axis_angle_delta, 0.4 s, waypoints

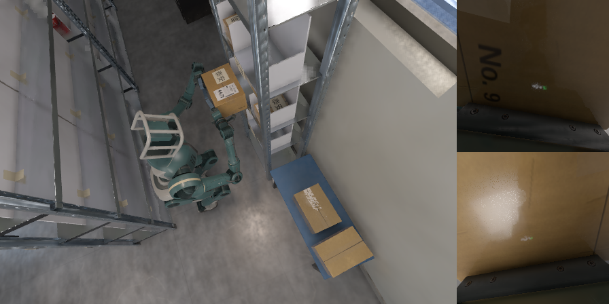R 354 153 570, -12 99 0, -1 0 -100, 79. L 353 263 569, -12 -99 0, 1 0 100, 81. Base. Camera 365 -643 1619, -2 42 -91, 91 -36 -19

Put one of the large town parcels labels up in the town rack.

right position: 7.9 1.1 -0.5; rotation: -0.06 -0.35 0.93 2.9
left position: 8.0 -1.3 -0.6; rotation: 0.01 -0.31 -0.95 2.0
base: 0.0 0.0 0.0
